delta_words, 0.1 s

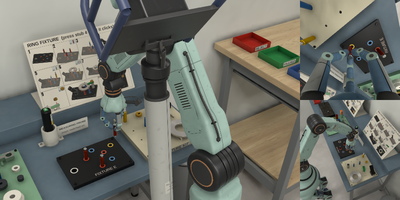R -118 891 1111, 0 100 0, -55 0 -84, 7, tips 0 -11 146, 11 5 146, -9 6 146. Base. Camera 978, 1 57 82, 100 -2 0

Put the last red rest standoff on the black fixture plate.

R left 16 down 1 near 18 ccw 27 close 7t500514492i480491488m517488488 B500500500
